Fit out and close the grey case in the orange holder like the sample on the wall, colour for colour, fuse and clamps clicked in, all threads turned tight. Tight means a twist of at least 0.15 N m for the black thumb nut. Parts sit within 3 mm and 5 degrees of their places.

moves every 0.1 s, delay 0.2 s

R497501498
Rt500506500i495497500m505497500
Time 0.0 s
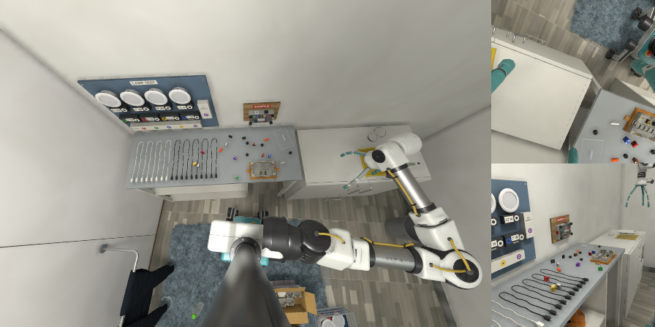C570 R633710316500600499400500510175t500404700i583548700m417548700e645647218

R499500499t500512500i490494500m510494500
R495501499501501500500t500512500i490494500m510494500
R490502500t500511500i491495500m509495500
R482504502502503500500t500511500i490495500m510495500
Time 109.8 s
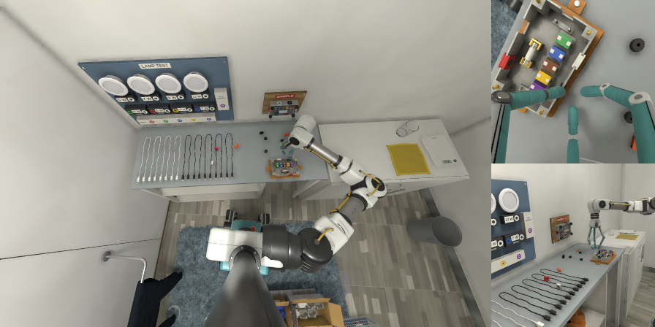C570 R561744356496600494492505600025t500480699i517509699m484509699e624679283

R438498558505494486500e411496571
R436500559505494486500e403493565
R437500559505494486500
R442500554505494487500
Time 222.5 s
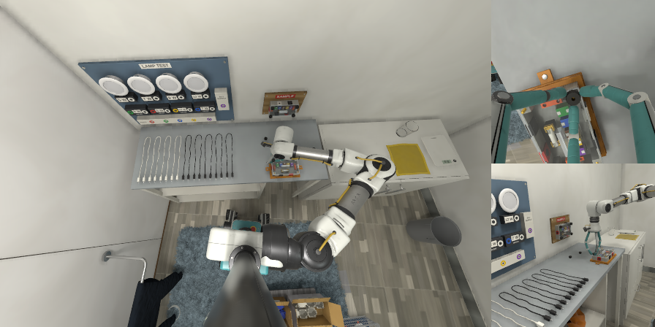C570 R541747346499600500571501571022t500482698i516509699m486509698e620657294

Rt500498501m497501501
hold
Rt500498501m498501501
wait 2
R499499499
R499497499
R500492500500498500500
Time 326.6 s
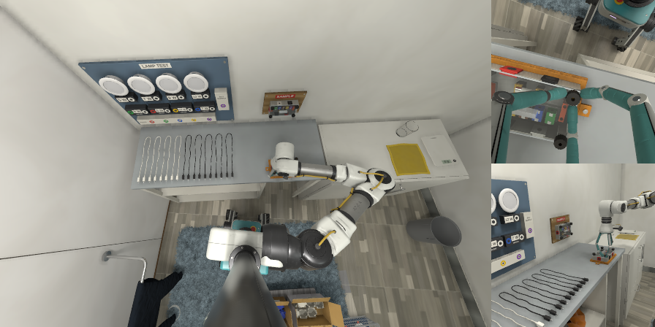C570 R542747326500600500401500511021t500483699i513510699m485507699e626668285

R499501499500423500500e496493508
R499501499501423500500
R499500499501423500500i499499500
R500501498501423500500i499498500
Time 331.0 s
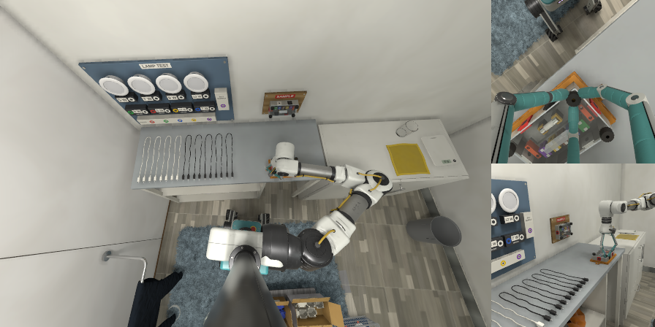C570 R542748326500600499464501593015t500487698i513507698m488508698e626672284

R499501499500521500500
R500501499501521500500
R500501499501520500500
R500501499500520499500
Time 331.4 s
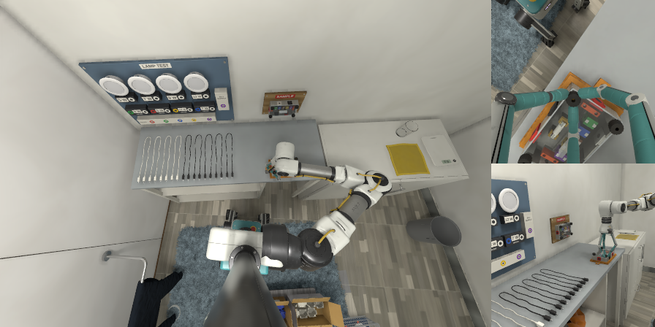C570 R542748326500600499488501599015t500487698i512507698m487508698e626673284

R499501500500521499500
R499501500500521499500
R500501499500521500500
R500501499500521500500i471490487m524483488
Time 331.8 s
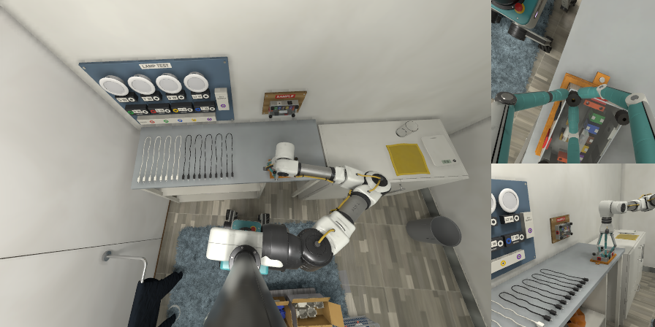C570 R542748326500600500511500599015t500487698i513506698m488508698e626674284

R500501499500521500500
R500501499500521500500e495501507
R500501499500517500500
R500501499500512500500t501520493i470490487m523482489
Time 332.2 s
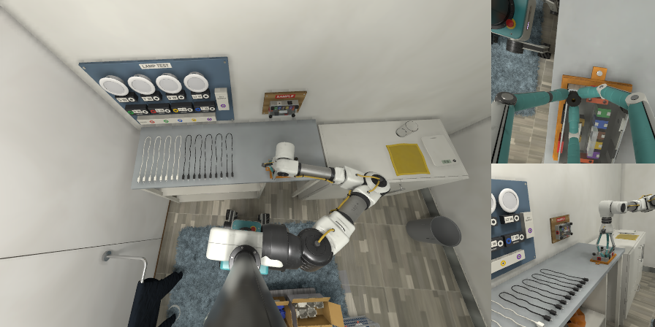C570 R542748326500600499534501594015t500487698i513506698m488508698e626675283

R500501499500509500500
R499501499500508500500
R500501499500508499500t501520493i469491487m522481489
R500501499500507499500
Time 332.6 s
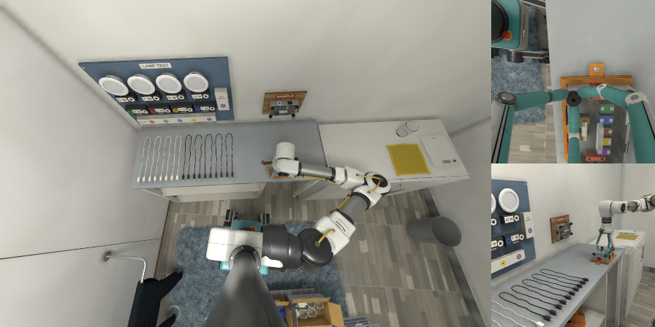C570 R542748326499600499548501588015t500487698i513506698m488509698e626675283

R500501499501507500500
R500501499501507500500
R500501499500507500500t501520493i469492487m522480489
R499501500500507500500
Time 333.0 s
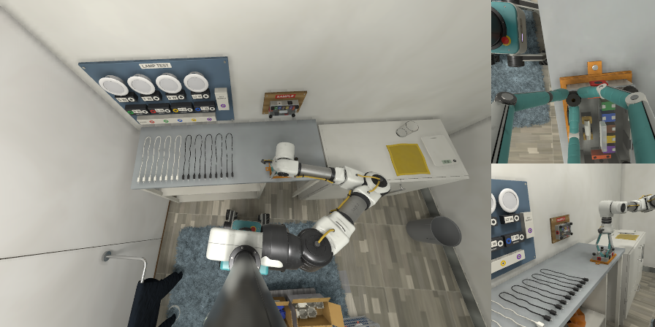C570 R542748326500600500554500584015t500487698i513506698m488509698e626675283

R499501500500508500500
R500501499500508500500
R500501499500508500500t501520493i469493487m522479488
R500500499500498500500
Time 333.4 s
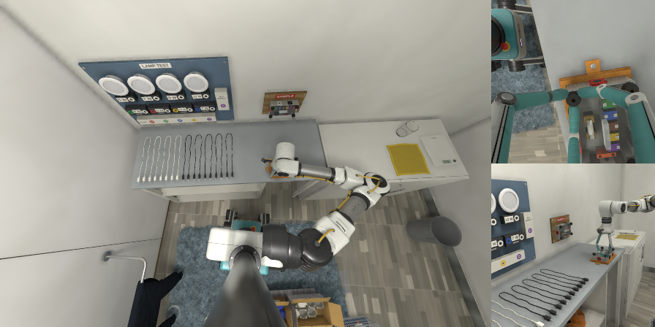C570 R542748326499600500561501579015t500486698i513506698m488509698e626676283

hold
hold
hold
Rt501520493i469494487m521478488
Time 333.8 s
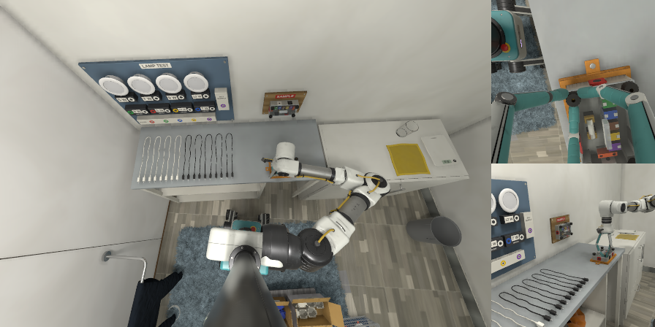C570 R542747326499600500561501579015t500486698i513506698m488509698e626676283

Rt501511496i483496494m512487494
R500501498t500501500i498500500m501499500
Rt500499500i501500500m499501500
Rt500499500i501501500m499501500
Rt500498500i501502500m498500500
Rt500498500m498501500
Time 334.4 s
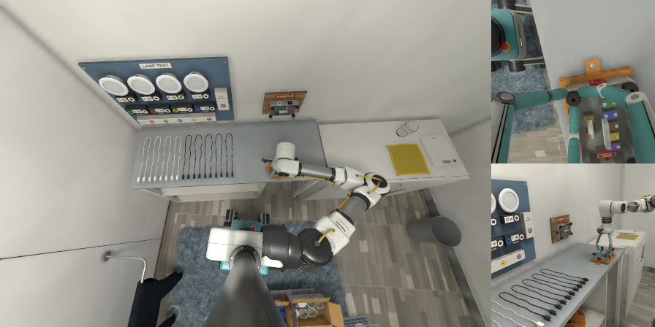C570 R542747326499600500560501580019t500485699i515506699m487510699e626676283

R499501499t500496500i502503500m497501500
Rt500497500
Rt500497500i502502500m498501500
Rt500498500i502502500m498500500
hold
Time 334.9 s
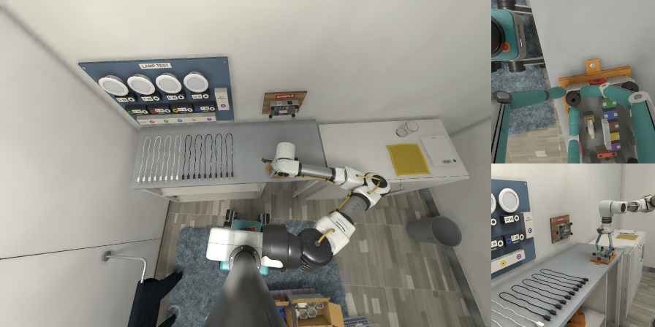C570 R542748326499600500561501580026t500480699i517509699m484511699e626676283

Rm498500500
Rt500499501m499500501
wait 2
R499499498
R500495498
R500487499
R503478502t500496500i504503501m496502500
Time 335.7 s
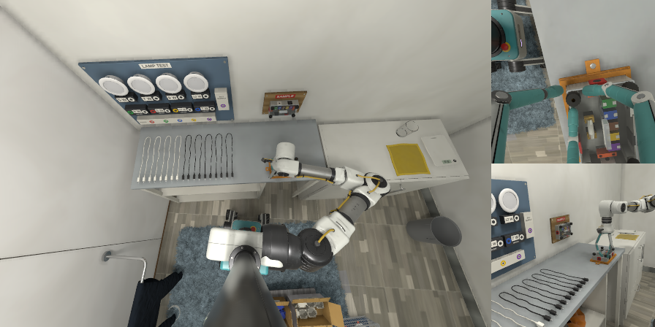C570 R542747326499600500561501580031t500478700i519511699m481511700e626676283

R507468508t500490500i509505501m491505500
R515461515t500489500i510506501m490506500
R522455524i507504500
R524455525500500499500
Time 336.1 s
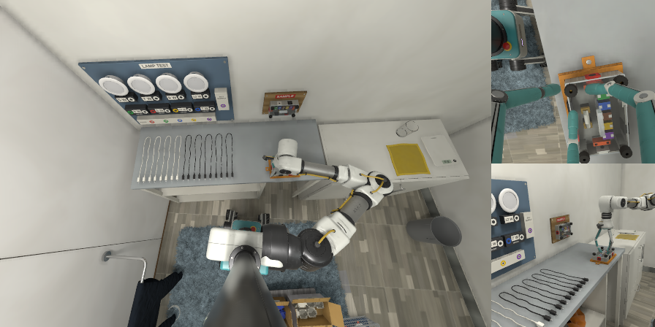C570 R543740328499600500560501580045t500471700i525514700m475514700e626673283

R519459521
R512467512
R505477506e494489511
R502486501
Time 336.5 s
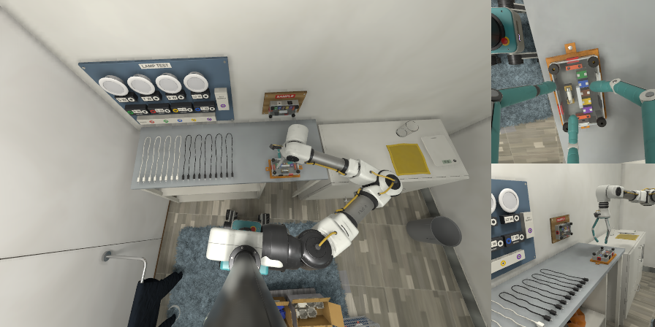C570 R550725336500600500561500580056t500466700i530517700m470517700e628665282

hold
hold
hold
hold
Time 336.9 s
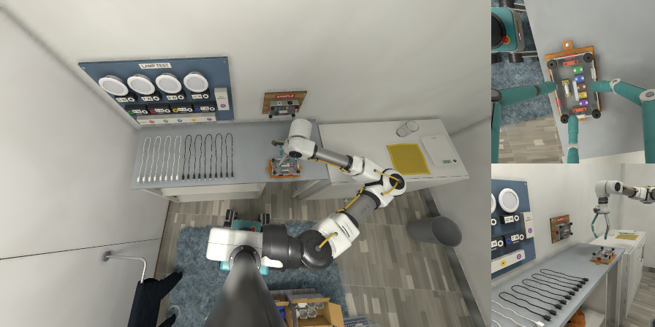C570 R552720337500600500561500580056t500466700i530517700m470517700e629661283

hold
hold
hold
hold
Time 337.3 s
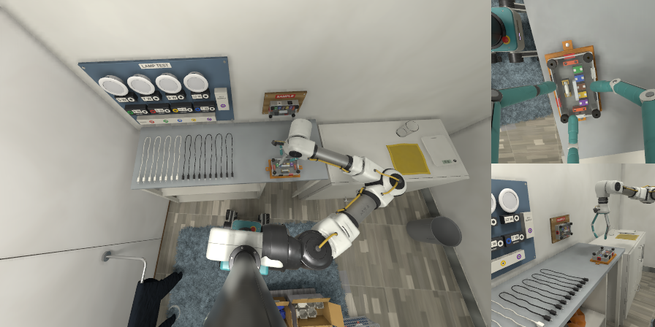C570 R552720337500600500561500580056t500466700i530517700m470517700e628661283

hold
hold
hold
hold
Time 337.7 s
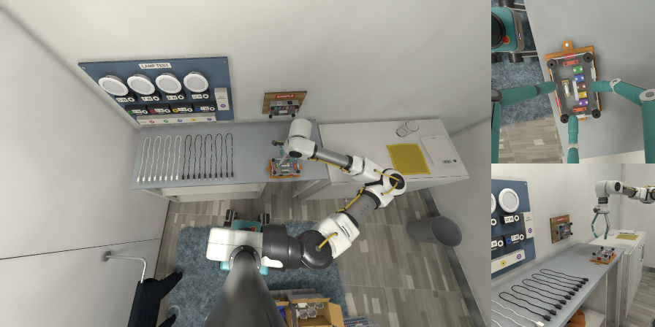C570 R552720337500600500561500580056t500466700i530517700m470517700e628661283

done
